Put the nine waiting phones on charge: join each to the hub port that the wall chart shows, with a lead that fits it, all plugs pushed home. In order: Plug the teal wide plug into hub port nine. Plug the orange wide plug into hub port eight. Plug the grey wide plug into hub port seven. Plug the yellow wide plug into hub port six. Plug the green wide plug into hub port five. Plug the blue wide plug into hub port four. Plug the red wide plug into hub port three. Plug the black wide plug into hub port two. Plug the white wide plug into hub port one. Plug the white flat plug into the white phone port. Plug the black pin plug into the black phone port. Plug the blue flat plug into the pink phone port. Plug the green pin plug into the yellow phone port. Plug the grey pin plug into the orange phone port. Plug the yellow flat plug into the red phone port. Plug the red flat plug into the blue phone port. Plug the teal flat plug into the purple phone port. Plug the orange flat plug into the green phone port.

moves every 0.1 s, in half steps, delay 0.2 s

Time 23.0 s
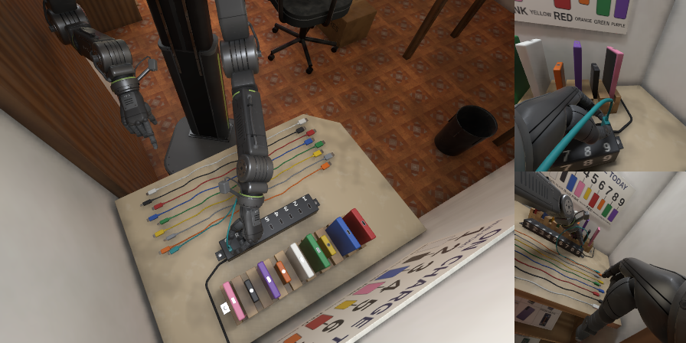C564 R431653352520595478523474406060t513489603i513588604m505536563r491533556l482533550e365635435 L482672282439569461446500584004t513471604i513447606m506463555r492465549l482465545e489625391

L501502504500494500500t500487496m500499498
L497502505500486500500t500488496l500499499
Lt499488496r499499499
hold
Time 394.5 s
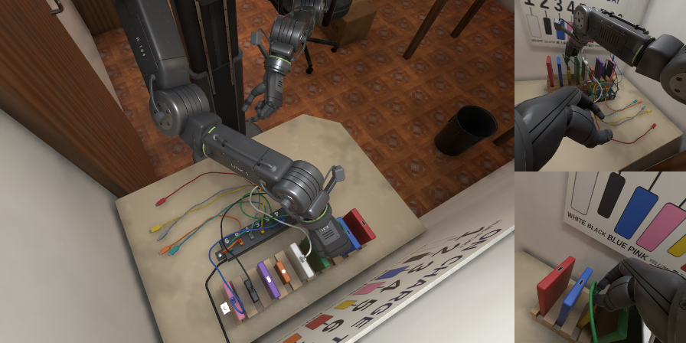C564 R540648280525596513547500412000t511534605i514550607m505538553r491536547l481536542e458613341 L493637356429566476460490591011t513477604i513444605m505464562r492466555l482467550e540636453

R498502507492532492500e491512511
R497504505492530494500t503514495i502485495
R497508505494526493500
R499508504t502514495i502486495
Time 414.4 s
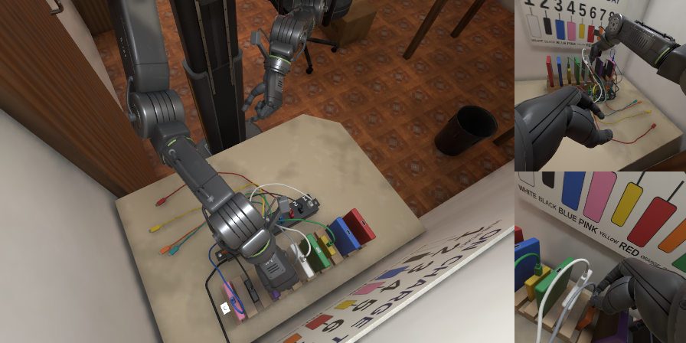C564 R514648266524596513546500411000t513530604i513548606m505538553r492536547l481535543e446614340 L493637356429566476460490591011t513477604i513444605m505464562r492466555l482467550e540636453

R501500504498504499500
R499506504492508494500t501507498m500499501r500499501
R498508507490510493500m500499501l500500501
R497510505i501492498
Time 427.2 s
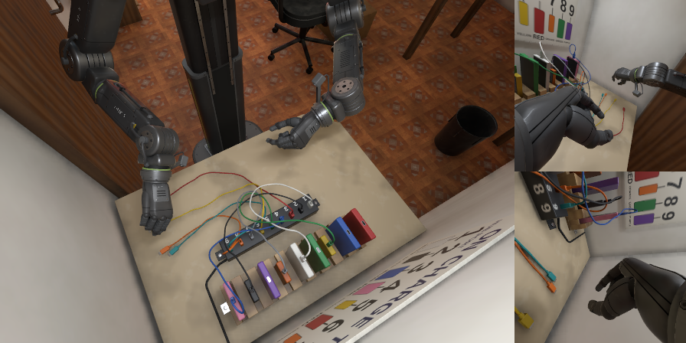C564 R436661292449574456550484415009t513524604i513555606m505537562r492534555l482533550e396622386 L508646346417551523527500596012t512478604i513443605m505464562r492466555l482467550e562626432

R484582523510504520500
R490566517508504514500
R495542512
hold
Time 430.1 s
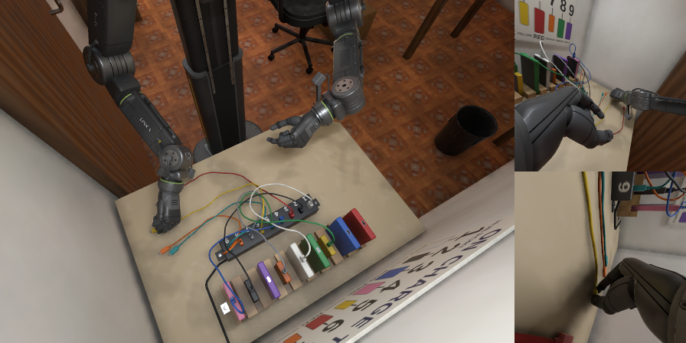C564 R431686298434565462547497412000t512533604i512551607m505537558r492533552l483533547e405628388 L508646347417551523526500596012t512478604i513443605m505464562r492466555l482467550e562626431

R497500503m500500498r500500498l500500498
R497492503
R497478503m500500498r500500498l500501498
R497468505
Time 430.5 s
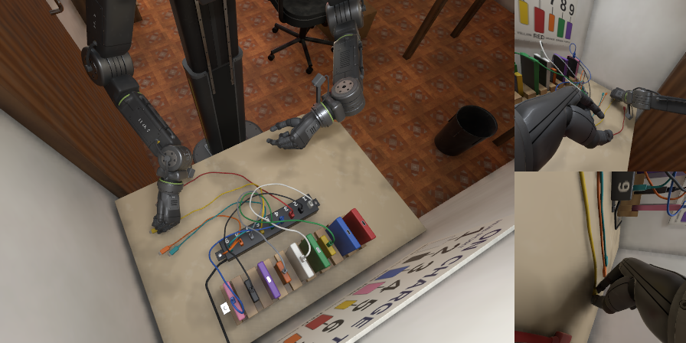C564 R431685298434566464547499412000t512533604i513551607m505537555r492533550l482533545e405628389 L508646346417551523526500596012t512478604i513443605m505464562r492466555l482467550e562626431

R499470504t503514494i504480492m500501498r499501498
Rt502509497i502486495l500501499
R499494502t502511497
Rt502514495i502488496r500501499
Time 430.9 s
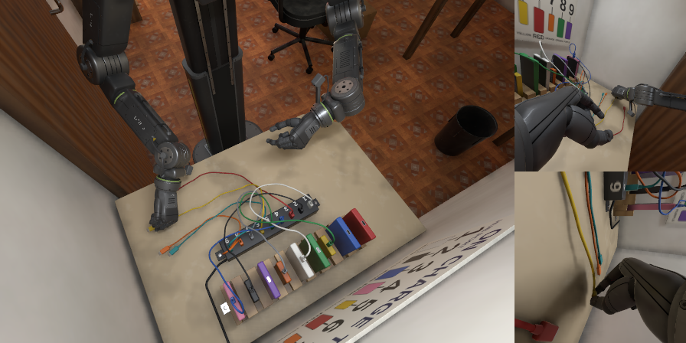C564 R431681298435567465547500412001t512530605i513548607m506537553r492534548l482534543e403627389 L508646346417551523527500596012t512478604i513443605m505464562r492466555l482467550e562626432

hold
hold
hold
R503474503t502513496r500501500
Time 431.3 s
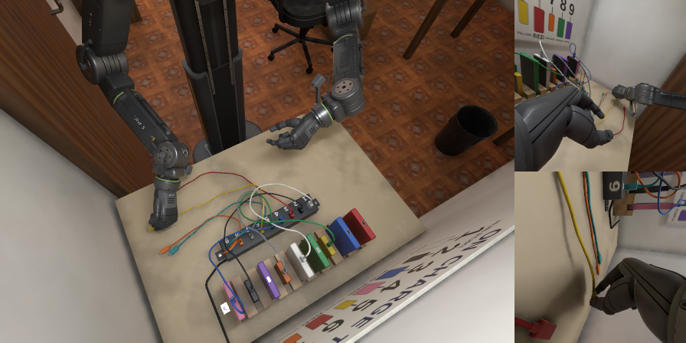C564 R430681298434567465547500412001t512530604i513549607m506538553r492535547l482535543e402626389 L508646346417551523526500596012t512478604i513443605m505464562r492466555l482467550e562626432

R505448505501498498500e475484492
R511416509505496495500
R521398517509492489500t502514495
R540396530514488484500t503516494i503484494
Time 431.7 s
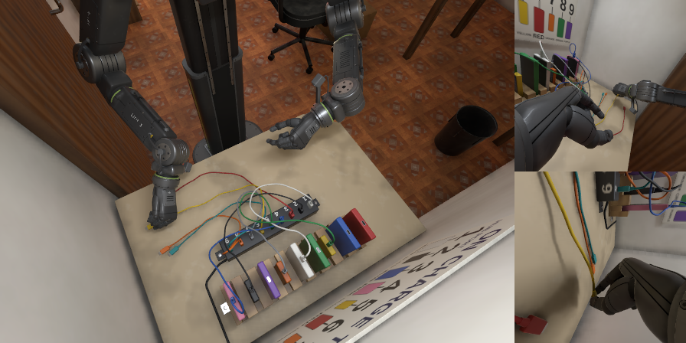C564 R431676298435568465548500412001t512530605i513549607m506538553r492536547l482535543e401626389 L508646346417551523527500596012t512478604i513443605m505464562r492466555l482467550e562626432

R559402542521484478500t503518493i503482493
R574426550524482475500t503520492i503480492
R586448555527480472500t503522491i504478491
R588468556527478472500t504524490i504476490
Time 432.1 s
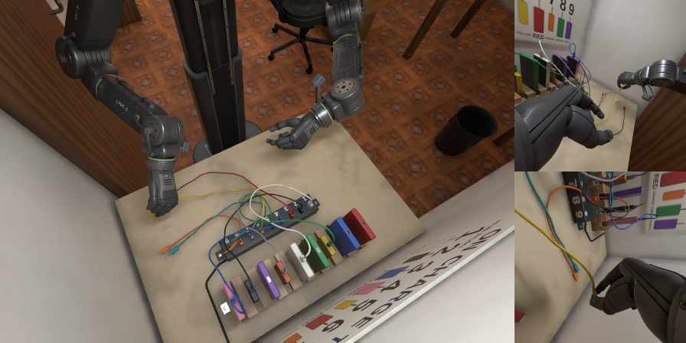C564 R438660303445577467554502416001t512530604i513549607m506538553r492536547l482535543e394621387 L508646346417551523527500596012t512478604i513443605m505464562r492466555l482467550e562626432

R586480557529478469500t505523490
R580488557529478469500t506521491i503475489
R575490554529478469500
R570490551529476469500
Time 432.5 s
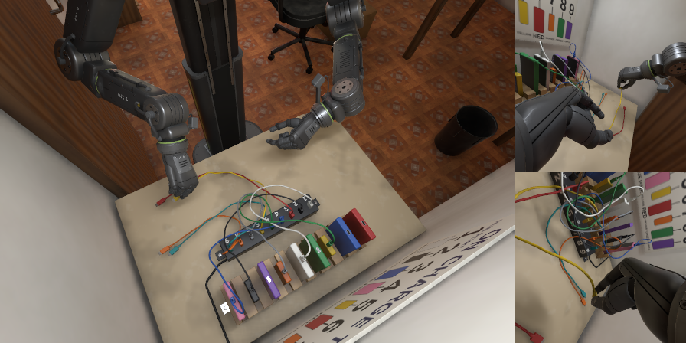C564 R453655312462589474564505424000t511531604i513549607m506538553r492536547l482535543e394621385 L508646346417551523527500596012t512478604i513443605m505464562r492466555l482467550e562626432

R565490548529476469500
R561492547529476469500
R559492546529478469500
R554492545529478469500
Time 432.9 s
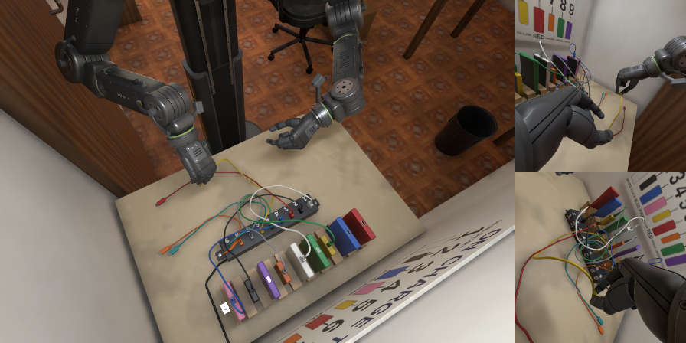C564 R466653321481597485575505434000t512531604i514549607m506538553r492536547l482535543e395621384 L508646346417551523526500596012t512478604i513443605m505464562r492466555l482467550e562626432

R554492543529478469500
R549492542529478469500
R549494540529478469500
R545494541529478469500
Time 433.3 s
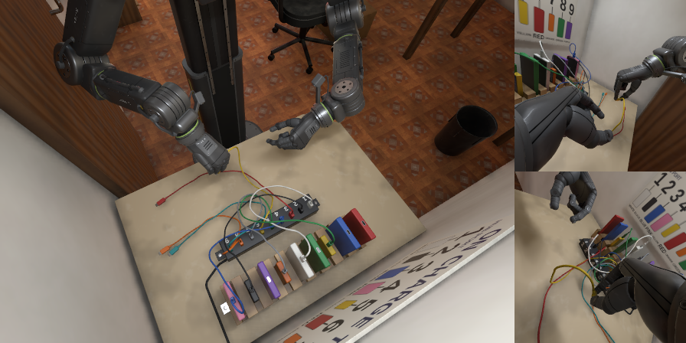C564 R476652328499600500584501445000t512531604i514549607m506538553r492536547l482535543e395621381 L508646346417551523526500596012t512478604i513443605m505464562r492466555l482467550e562626432

R544494540529476469500
R542494540528476467500
R540494539529478469500
R537496537529478469500
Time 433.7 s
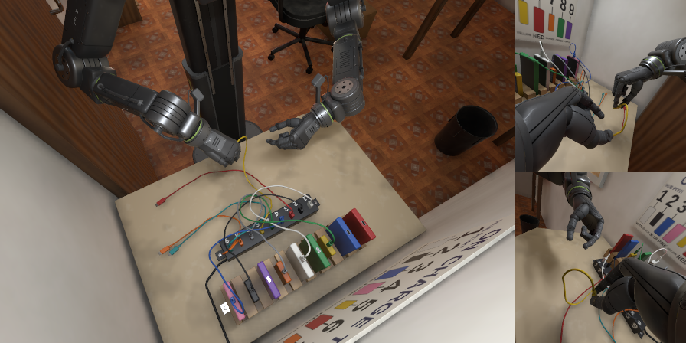C564 R484651336515597517590494457000t512531604i514549607m506538553r492536547l482535543e395620379 L508646346417551523526500596012t512478604i513443605m505464562r492466555l482467550e562626432

R534496534529478469500
R530496533529478469500
R523498531529478469500 L499500502499498502500
R516498529529478469500t505520491i504478491 L488510510493492504500
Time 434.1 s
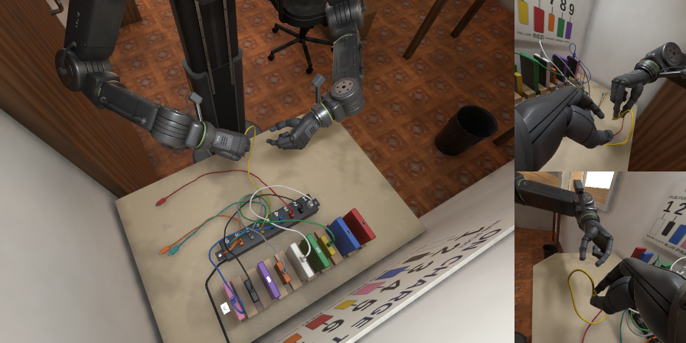C564 R491651342528589536593484467000t512531604i514549607m506538553r492536547l482535543e397621377 L508646346417551523526500596012t512478604i513443605m505464562r492466555l482467550e562626432

R509500526527478472500t504514495i502484495 L475522515488486508500
R503498520519486480500t504516494i503482494 L463528517488488508500
R501498512509492489500t503519492i504479492 L461526515491492505500
Rt500513495i502486495 L469516509
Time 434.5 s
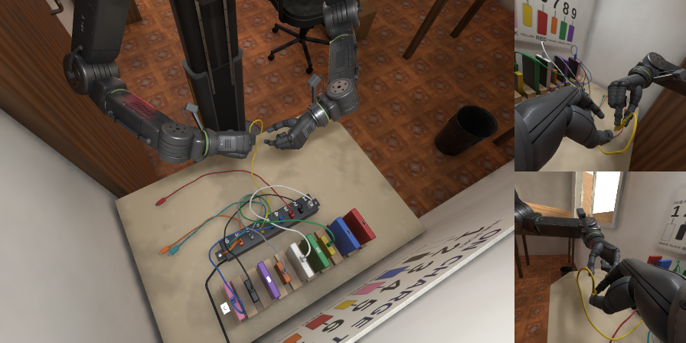C564 R494650347537576554593472475000t515531604i513550607m506538553r492536547l482535543e400623377 L506649347415550517522504598012t512478604i513443605m505464562r492466555l482467550e560627434

Rt500512496i502487496
Rt499512496
L501500502
L501500504
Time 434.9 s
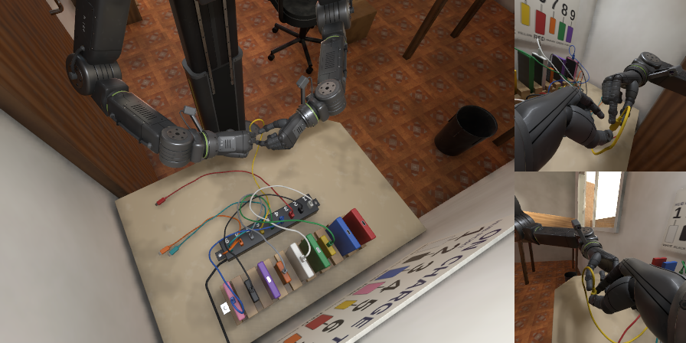C564 R494650348538573556592470477000t515531604i513550607m506538553r492536547l482535543e401624377 L501651348414549514519507598012t512478604i513443605m505464562r492466555l482467550e556630437

hold
hold
hold
R499500502
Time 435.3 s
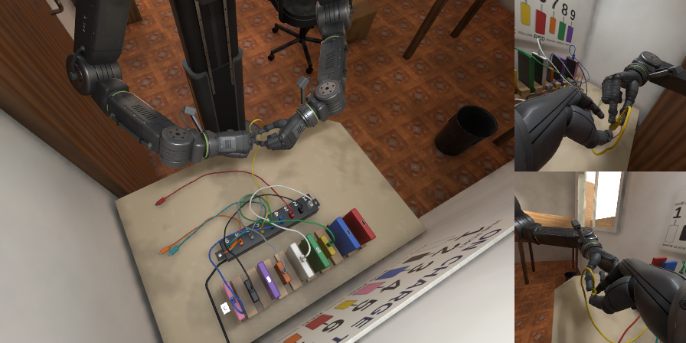C564 R494650348538573556592470477001t514531604i513550607m506538553r492536547l482535543e401624377 L501652348414549513519507598012t512478604i513443605m505464562r492466555l482467550e556630438

hold
hold
Rt499512496
hold
hold
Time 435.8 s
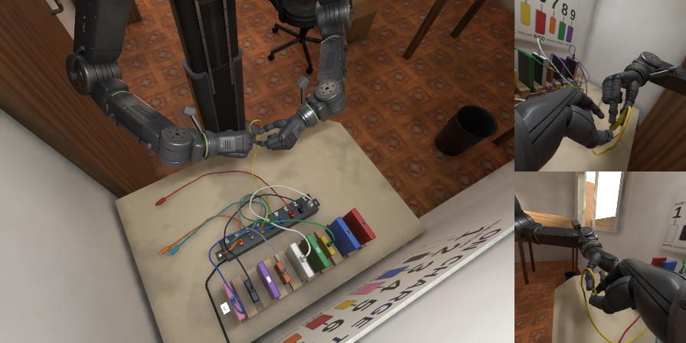C564 R494650348538573556592470477001t514531604i513550607m506538553r492536547l482535543e401624377 L501652348414549513519507598012t512478604i513443605m505464562r492466555l482467550e556630438

hold
hold
hold
hold
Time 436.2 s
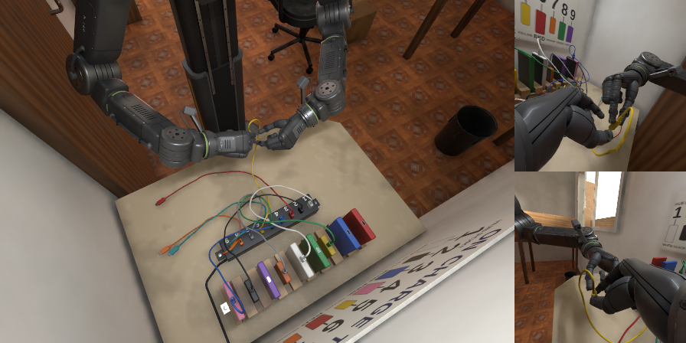C564 R494650348538573556592470477001t513531604i513550607m506538553r492536547l482535543e401624377 L501652348414549513519507598012t512478604i513443605m505464562r492466555l482467550e556630438

L488506503500502508500t500499500i500501500
L476512505500506516500t500496499i500504499
L471516506499506519500t500499500i500501500
L472514506500504515500
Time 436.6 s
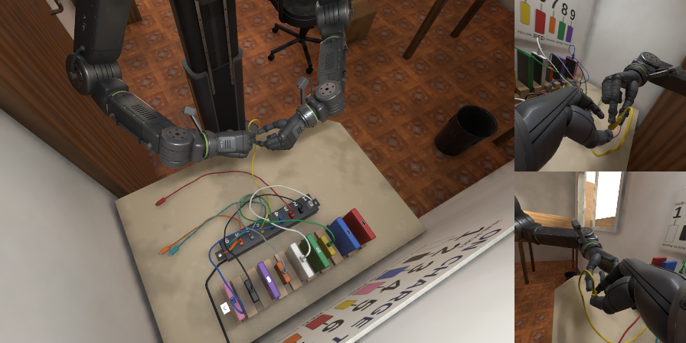C564 R494650348538574556592470477001t513531604i513550607m506538553r492536547l482535543e401624377 L500652348413547514520508598012t512478604i513443605m505464562r492466555l482467550e556630438

L483508507500502508500
hold
hold
Lt500498500i499503500
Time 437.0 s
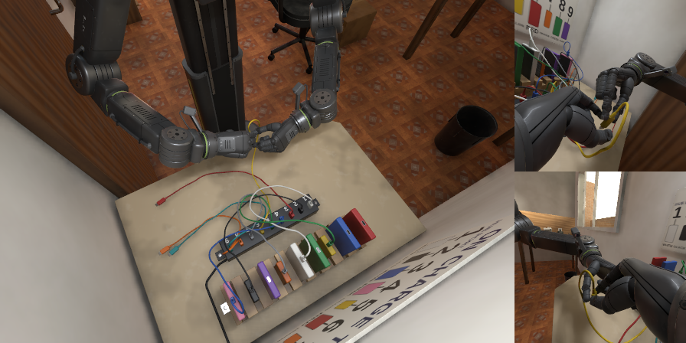C564 R493650348538573556592470477001t513531604i513550607m506538553r492536547l482535543e401624377 L496654348410540516522509597011t512477604i513444605m505464562r492466555l482467550e551631437

Lt500496500i500505500
Lt500496500i500505500
Lt500496500i501506500
Lt500496500i501506500
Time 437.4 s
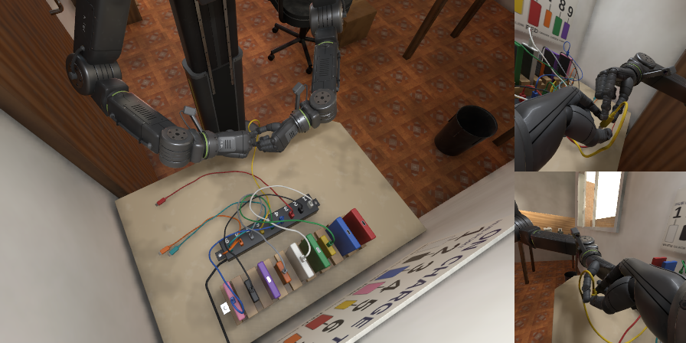C564 R494650348538573556592470477001t513531604i513550607m506538553r492536547l482535543e401624377 L496654349410539516522509597007t512475604i513447606m505464562r492466555l482467550e551631437

Lt500496500i501506500
Lt500496500i500506500
Li500501499
Lt501496499i501506498l501500499
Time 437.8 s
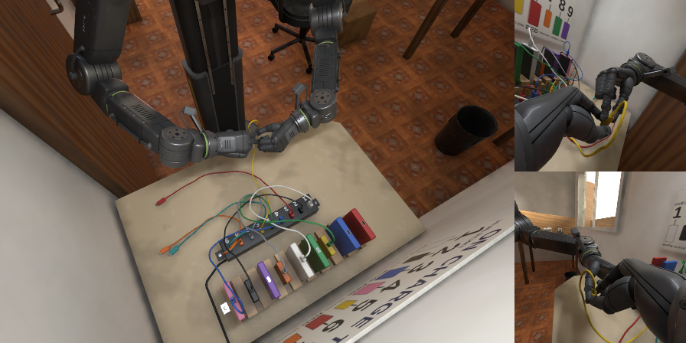C564 R494650348538573556592470477001t513531604i513550607m506538553r492536547l482535543e401624377 L496654349410539516522509597000t513471605i514453606m505464562r492466555l482467550e551631437

Lt501492497i502509496m501500498r500500497l501500498
Lt501493497m501500497
Lt500492497i501509497l500500498
Lm500500497r500500498l500500498
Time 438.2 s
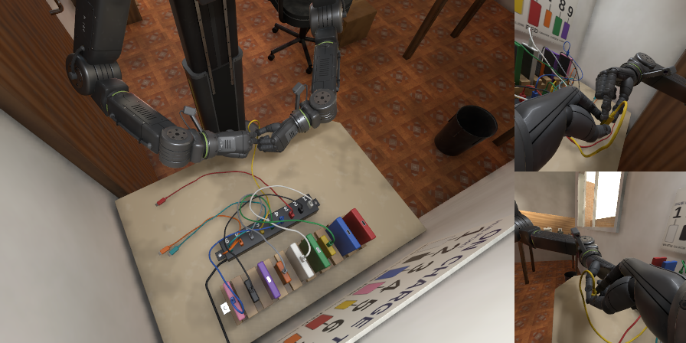C564 R494650348538573556592470477001t513531604i513550607m506538553r492536547l482535543e401624377 L496654348410539516522509597000t513469604i514454605m505464561r492466554l482467549e551631437

Lm500500497r500500498l500500498
Lt501493498r500500498l500500498
Lm500500497r500500498
hold
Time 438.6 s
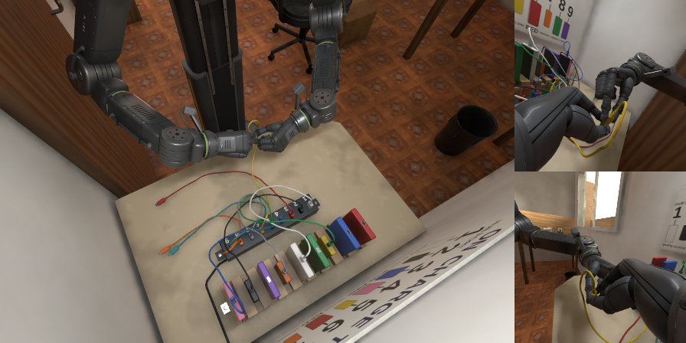C564 R494650348538573556592470477001t513531604i513550607m506538553r492536547l482535543e401624377 L496654348410539516522509597000t512469604i514454606m506464557r492466551l482467546e551631437

Rt500506498i501493498 Lm500499498r500499498l500499498
Rt499500500i500499500
Rt500499500i500501500
Rt500498500i500501500
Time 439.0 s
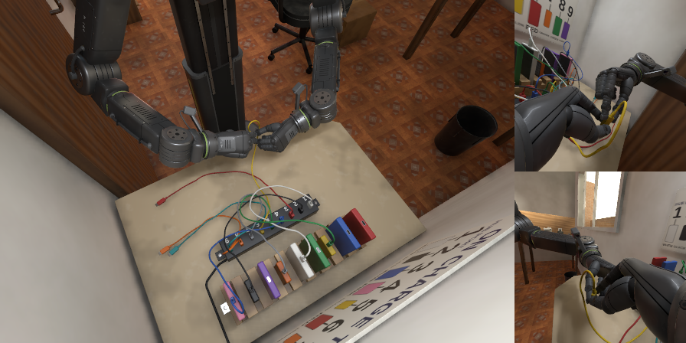C564 R494650348538573556592470477001t513530604i513551607m506538553r492536547l482535543e401624377 L496654348410539516522509597000t513470604i514454606m506463555r492465549l482466545e551631437

Rt500498500i500502500
Rt500498500i499504500
Rt500493499i499511498m500499503r500500502l500500502
Rt500494500i499513498m500500505r500499503l500499503
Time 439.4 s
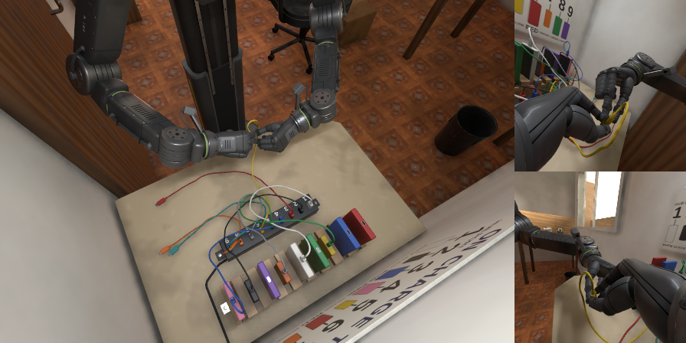C564 R494650348538573556592470477004t513527605i513550607m506538553r492536547l482535543e401624377 L496654349410539516522509597000t513470604i514454606m506463554r492465549l482466544e551631437

Rt500497500i500506498m500499506r500498504l500498505
Rt500501500i500498499m500500505r500499504
R499498504493502504500m500501503r500500503l500500502
R500496506481504507500t500501500i500496500m500500502r500500503l501500501
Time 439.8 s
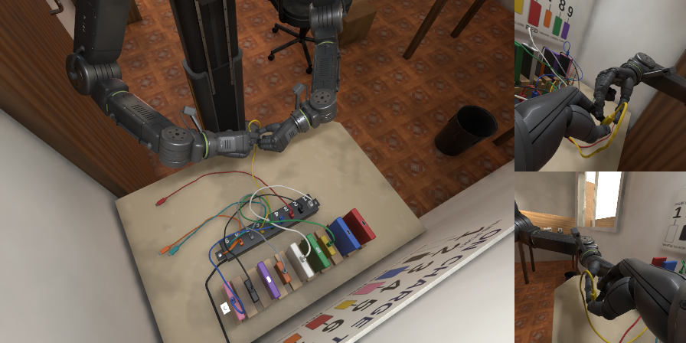C564 R494650348538573556592470477014t512522605i512560605m506537558r492534551l482533547e401624377 L496654349410539516522509597000t512470604i514455606m506463554r492465549l482466544e551631437

R503496510470504512500l501500501
R503494510464506514500m500500501r500500502
R503494512461506515500m500500501l500500502
R503494510461506515500i500499500r500500501
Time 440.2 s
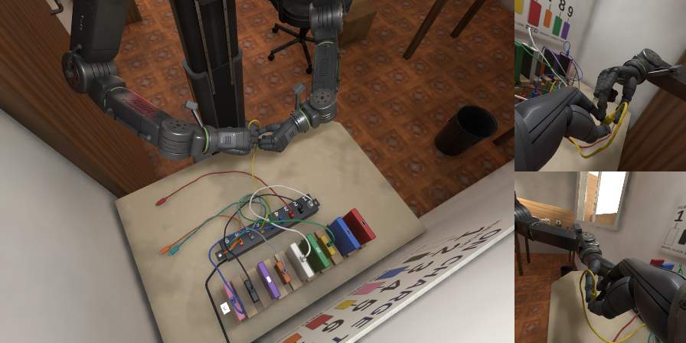C564 R494650348535581547593472478010t513524604i512556605m506537561r492534554l482533549e399623377 L496654348410539517522509597000t512470604i514455606m506463554r492465549l482466544e551631437

R503494510461506515500
R503494510463506515500
R503494510468506513500
hold
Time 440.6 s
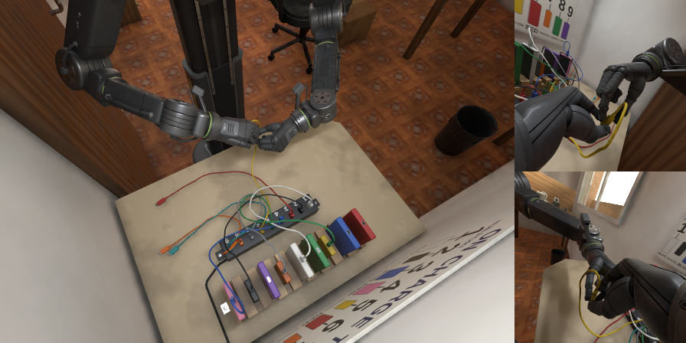C564 R494650349528592526595476480010t513523605i512555606m506537562r492534555l482533550e397621379 L496654349410539517522509597000t512470604i514455606m506463554r492465549l482466544e551631437

hold
hold
hold
R501498504495502504500
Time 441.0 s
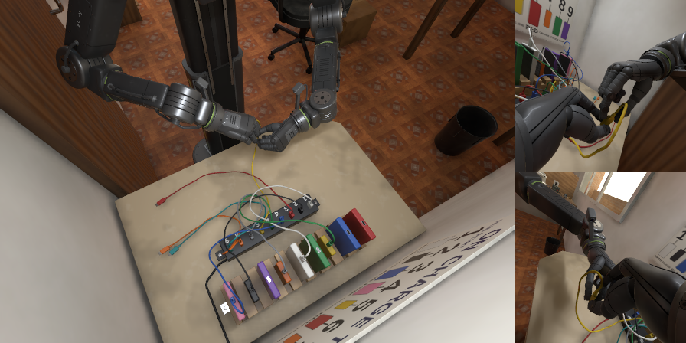C564 R494649349524596515596479481010t513523605i512555605m506537562r492534555l482533550e396622381 L496654349410539516522509597000t512470604i514455606m506463554r492465549l482466544e551631437

R502498506489506505500t500503500i500497500
R502496508t500505500i501494500
Rt500505500
R499498504498502501500t500505500i501494500
Rt500505500i500497500
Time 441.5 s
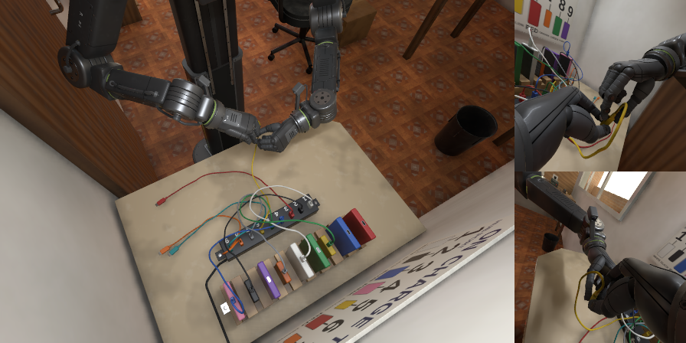C564 R494649349523597511596480479006t513526605i513553606m506537562r492534555l482533550e397622382 L496654348410539517522509597000t512470604i514455606m506463554r492465549l482466544e551631437

Rt500504498i500494498
Rt501510496i502488495m500500498r500500498l500500498
Rt502516493i504482492m500500497
Rt502517493i503482492r500500497l501500498
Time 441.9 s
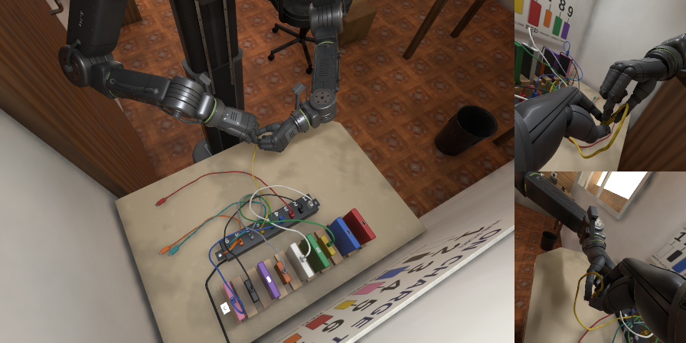C564 R494649349523597510596480479002t513529605i513550606m506537562r492534555l482533550e397622383 L496654349410539516522509597000t512470604i514455606m506463554r492465549l482466544e551631437

Rt502517494m500500497l501500498
Rr500500498
Ri494493496m500500497r500500498l500500498 Lt500490497i501506498
Ri496497499r500500498l500500498 L499500502
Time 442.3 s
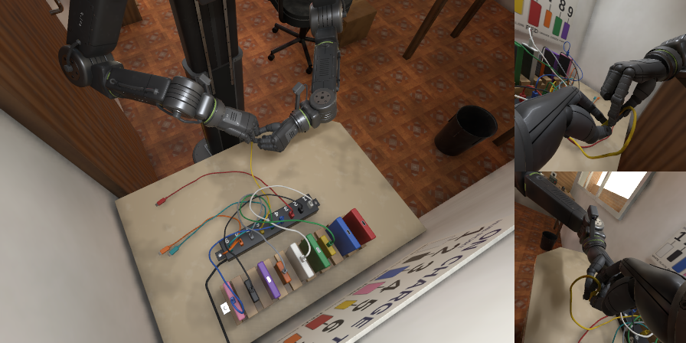C564 R494649349523597510596480479000t512534603i522541603m506537558r492534552l483533548e397622383 L496654349410539516521509597000t513471605i514456605m506463554r492465549l482466544e551631437

Ri497495498m500500498r500500498
Rt505510496i500492497m500500498r500500498l500500498 Li501509497
Rt504493503i498505504m499500507r500500505l500500505
Rt504488503i496517504m500499507r499501505
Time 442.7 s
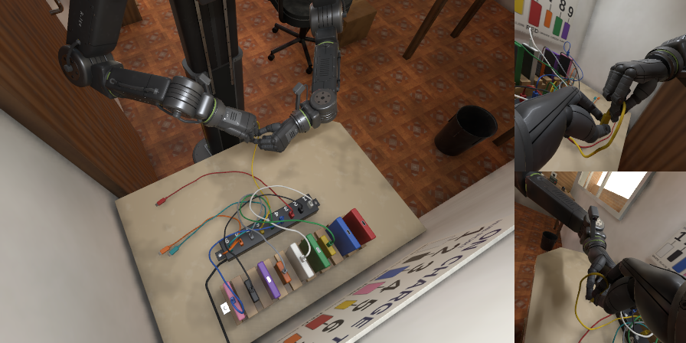C564 R494649350523597510596480479000t509537602i516539602m506537556r492534550l482533546e397622383 L496654348410539516522509597000t513469604i513454606m506463554r492465549l482466544e551631437

R502498506t502488502i492523502m500500506r500500505
Ri493520499r500500502l500500501
R502498506i494514498
Ri498502499
